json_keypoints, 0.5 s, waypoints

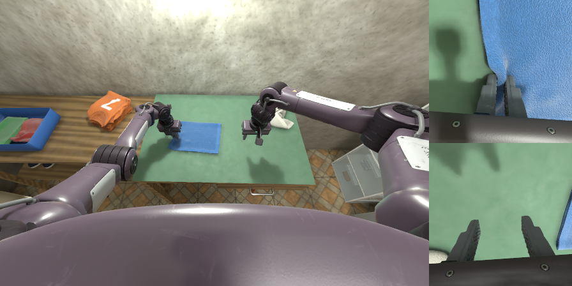R 524 -174 132, 12 0 -99, 1 100 0, 52. L 599 216 21, -1 -11 -99, -8 -99 11, 9. Base. Head 0 60. Camera 124 0 778, 50 0 -87, 0 -100 0
{"right": {"points": [509.4, -173.8, 250.8, 523.5, -210.0, 131.6, 524.0, -137.9, 131.6]}, "left": {"points": [599.6, 229.1, 140.5, 597.4, 201.6, 22.8, 599.9, 230.6, 19.6]}, "base": [0.0, 0.0, 0.000], "head": [-0.001, 1.048]}

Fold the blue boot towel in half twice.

{"right": {"points": [508.7, -174.4, 251.0, 522.9, -210.6, 131.9, 523.3, -138.5, 131.9]}, "left": {"points": [594.8, 218.0, 170.6, 592.5, 193.8, 52.4, 594.7, 218.5, 50.0]}, "base": [-0.3, -0.2, 0.000], "head": [0.000, 1.047]}
